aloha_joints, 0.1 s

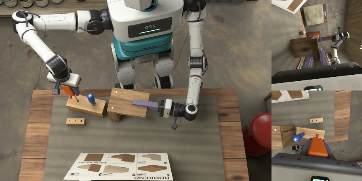R joints 16 106 1 120 -68 97 -123, 314 -413 203, 0 0 -100, -47 -88 0, 42. L joints 40 -1 -27 69 106 -87 -164, 426 -139 162, -40 -92 0, 0 0 100, 20. Torso joints 383. Base. Camera 890 -201 1401, -39 6 -92, 22 97 -3
[0.697, -0.021, -0.473, 1.209, 1.845, -1.514, -2.868, 0.15, 0.277, 1.852, 0.025, 2.086, -1.181, 1.701, -2.143, 0.33, 0.383, 0.000, 0.000, 0.000]

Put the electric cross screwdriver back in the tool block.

[0.693, -0.022, -0.472, 1.210, 1.848, -1.511, -2.874, 0.00, 0.279, 1.851, 0.017, 2.094, -1.186, 1.695, -2.137, 0.25, 0.384, 0.000, 0.000, 0.000]
